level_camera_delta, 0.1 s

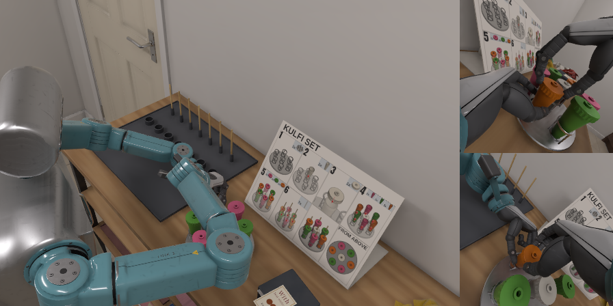R -51 963 861, -1 100 0, 65 1 76, 40, tips 15 19 124, 22 74 125, 4 75 125. L -47 1015 866, -1 34 -94, -100 0 1, 16, tips 16 -25 124, 16 -67 125, 7 -44 63. Base. Camera 1083, 0 67 74, 100 -1 0

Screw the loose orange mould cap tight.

R502504501500558499485t502523495i499485497m500492498 L500501500500500500485t501477493i502522492m500500500 B500500500
